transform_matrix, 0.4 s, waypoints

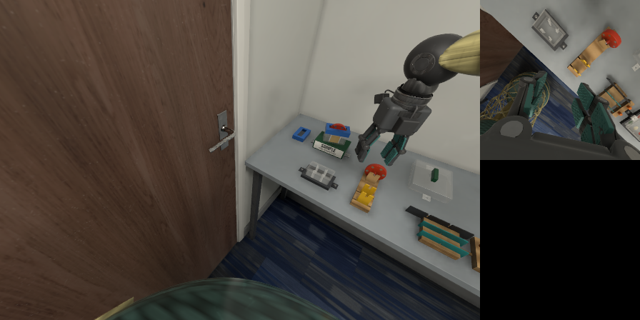R 630 -142 246, 0 0 -100, 22 -98 0, 56. Camera 126 33 583, 67 30 -68, 41 -91 0
matrix: 0.976 0.218 -0.001 0.630 0.218 -0.976 0.000 -0.142 -0.001 -0.001 -1.000 0.246; gripper: 0.056

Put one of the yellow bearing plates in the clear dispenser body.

matrix: 0.781 0.624 -0.005 0.643 0.624 -0.781 0.001 -0.171 -0.003 -0.004 -1.000 0.192; gripper: 0.036
